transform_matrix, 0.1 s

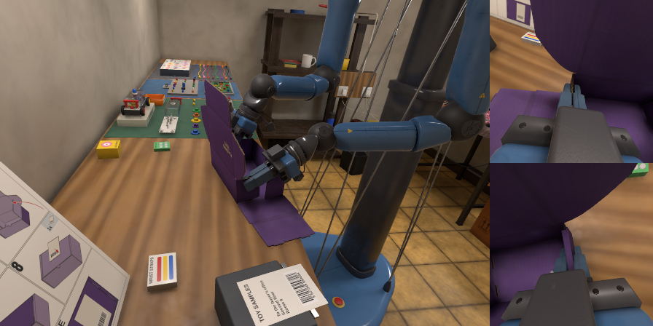R 490 -104 45, 48 2 -88, 2 -100 -1, 14. L 503 105 59, 88 1 -47, 0 -100 -1, 6. Base. Camera 752 641 441, -35 -80 -48, -93 37 7
right matrix: 0.880 0.021 0.475 0.490 0.014 -1.000 0.019 -0.104 0.475 -0.010 -0.880 0.045; gripper: 0.014
left matrix: 0.472 0.005 0.882 0.503 -0.002 -1.000 0.006 0.105 0.882 -0.005 -0.472 0.059; gripper: 0.006
base: 0.000 0.000 0.000

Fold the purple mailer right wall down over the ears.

right matrix: 0.881 0.019 0.473 0.492 0.015 -1.000 0.011 -0.104 0.473 -0.003 -0.881 0.046; gripper: 0.008
left matrix: 0.468 0.004 0.884 0.504 -0.001 -1.000 0.005 0.106 0.884 -0.003 -0.468 0.055; gripper: 0.000
